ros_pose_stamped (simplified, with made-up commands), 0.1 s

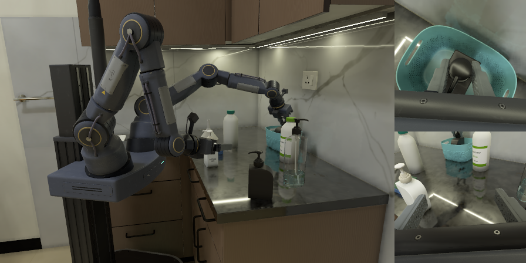R 426 -43 158, 46 86 -21, 88 -47 0, 101. L 704 486 132, 34 45 -82, 77 -63 -3, 32. Base. Camera 576 -926 411, -23 95 -22, 97 23 -3
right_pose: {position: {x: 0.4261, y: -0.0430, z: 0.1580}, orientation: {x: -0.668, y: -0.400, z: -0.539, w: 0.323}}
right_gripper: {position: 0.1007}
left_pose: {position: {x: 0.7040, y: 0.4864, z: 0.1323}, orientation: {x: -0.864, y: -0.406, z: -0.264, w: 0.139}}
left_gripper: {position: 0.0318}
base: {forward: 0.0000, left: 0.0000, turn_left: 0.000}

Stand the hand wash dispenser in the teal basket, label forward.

right_pose: {position: {x: 0.4260, y: -0.0430, z: 0.1580}, orientation: {x: -0.667, y: -0.400, z: -0.539, w: 0.323}}
left_pose: {position: {x: 0.7039, y: 0.4869, z: 0.1245}, orientation: {x: -0.864, y: -0.406, z: -0.264, w: 0.139}}
left_gripper: {position: 0.0000}
base: {forward: 0.0000, left: -0.0001, turn_left: 0.000}
